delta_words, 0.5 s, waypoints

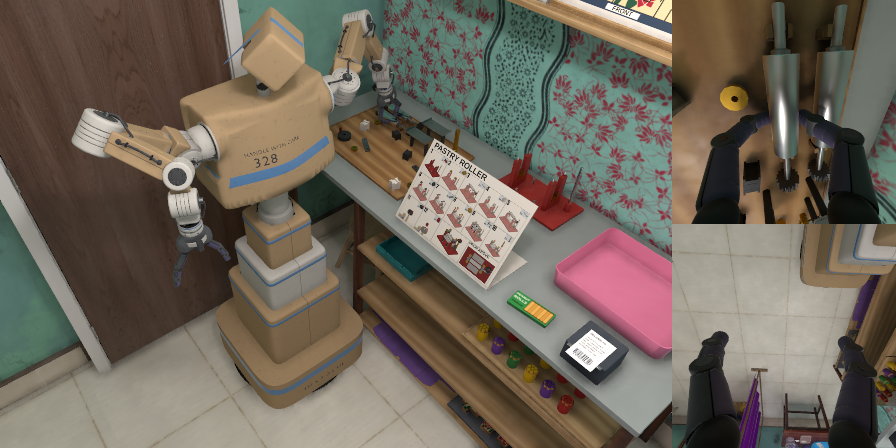R -372 1115 993, 0 100 0, 80 0 60, 126, tips 0 -74 146, 0 74 147. L 208 1312 1996, 21 97 15, 78 -26 57, 27, tips 0 22 145, 0 -21 146. Base. Camera 1345, -1 69 72, 100 2 0

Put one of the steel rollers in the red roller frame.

R right 0 tipaway 0 L right 6 up 58 near 4 tipaway 0 close 15t500466481i500546470
